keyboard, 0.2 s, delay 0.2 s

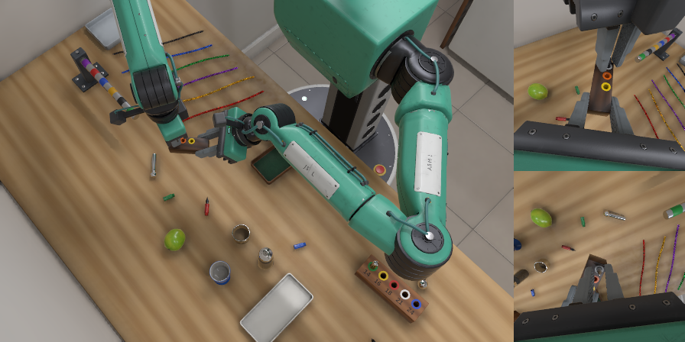R -198 1028 526, 1 100 1, -47 -1 89, 18. L -133 1051 515, -76 64 6, 7 -1 100, 31. Camera 2051, -1 92 39, 100 1 0

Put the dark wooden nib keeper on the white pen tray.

R> q22 L> x31
